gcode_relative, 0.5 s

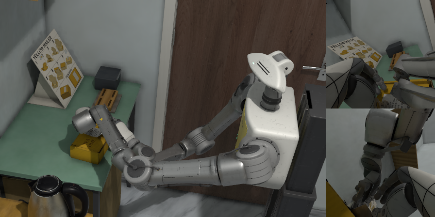R 674 -139 113, 70 -62 -34, 42 -3 91, 16, tips 16 34 134, 26 67 136, 7 67 135, -11 44 71. L 746 -165 86, -4 -37 -93, -45 84 -31, 21, tips 16 -32 133, 25 -70 135, 7 -70 135, -11 -44 71. Base. Camera 273 1370 1347, 9 -81 -58, -98 -16 8

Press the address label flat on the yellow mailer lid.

T1 G91 G1 X-10.5 Y1.1 Z3.0 A0.2 B0.4 C0.0 S16.1
T2 G91 G1 X0.0 Y0.0 Z0.0 A0.0 B0.0 C0.0 S41.5
